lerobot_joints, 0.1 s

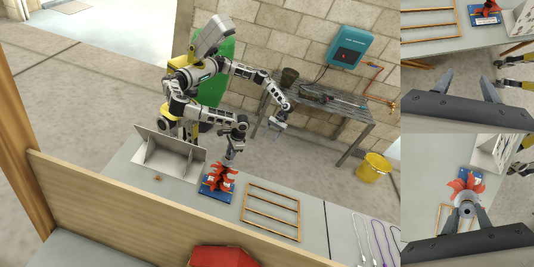R joints 110 42 -110 80 -74 86 163, 519 -256 304, 0 0 -100, -79 61 0, 37. L joints 87 32 -97 59 -59 70 -70, 576 145 219, -1 -50 -87, -100 1 0, 60. Torso joints 469. Base. Camera 812 -1104 1169, -37 65 -66, 76 62 18
{"right_j1.pos": 109.8, "right_j2.pos": 41.8, "right_j3.pos": -110.0, "right_j4.pos": 80.2, "right_j5.pos": -74.5, "right_j6.pos": 86.3, "right_j7.pos": 162.9, "right_grip.pos": 33, "left_j1.pos": 87.4, "left_j2.pos": 31.5, "left_j3.pos": -96.5, "left_j4.pos": 58.6, "left_j5.pos": -59.3, "left_j6.pos": 70.1, "left_j7.pos": -70.5, "left_grip.pos": 55, "t1.pos": 469.4, "forward.pos": 0.0, "left.pos": 0.0, "turn_left.pos": 0.0}

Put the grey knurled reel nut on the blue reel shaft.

{"right_j1.pos": 109.8, "right_j2.pos": 41.7, "right_j3.pos": -110.0, "right_j4.pos": 80.3, "right_j5.pos": -74.4, "right_j6.pos": 86.3, "right_j7.pos": 163.2, "right_grip.pos": 25, "left_j1.pos": 87.4, "left_j2.pos": 31.6, "left_j3.pos": -96.5, "left_j4.pos": 58.6, "left_j5.pos": -59.3, "left_j6.pos": 70.1, "left_j7.pos": -70.5, "left_grip.pos": 55, "t1.pos": 469.3, "forward.pos": -0.1, "left.pos": 0.0, "turn_left.pos": 0.0}
